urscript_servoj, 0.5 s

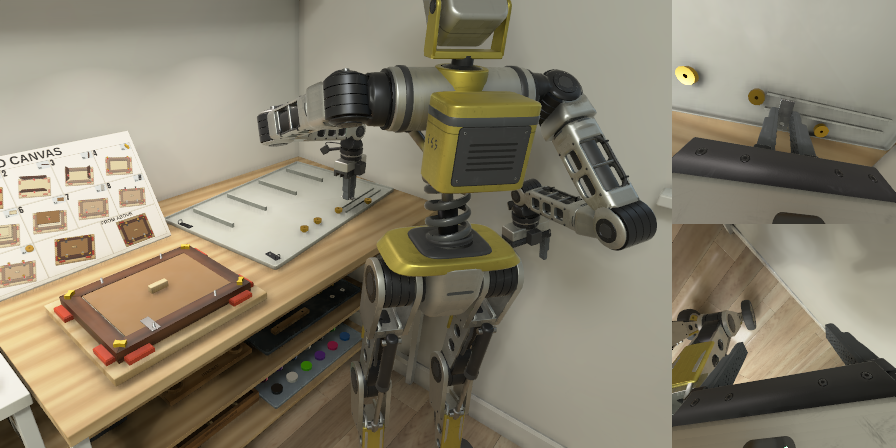R joints -52 12 5 135 0 -85 0, 112 -308 -16, -1 -20 -98, 11 -97 20, 110. L joints 63 27 -85 86 66 -81 -76, 456 106 55, 0 0 -100, 70 -71 0, 17. Torso joints 485. Base. Camera -829 434 637, 87 -20 -46, -20 -98 4
servoj([-0.9094, 0.2067, 0.0942, 2.3548, 0.0017, -1.4804, -0.0044]) # right
rq_move(0) # right
servoj([1.1039, 0.4736, -1.4862, 1.4975, 1.1598, -1.4124, -1.3278]) # left
rq_move(216) # left
set_torso([0.485])
set_base([0.000, 0.000, 0.0000])

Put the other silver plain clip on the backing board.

servoj([1.1550, 0.4952, -1.4505, 1.5639, 1.2036, -1.4893, -1.3051]) # left
rq_move(255) # left
set_base([0.000, 0.000, -0.0001])
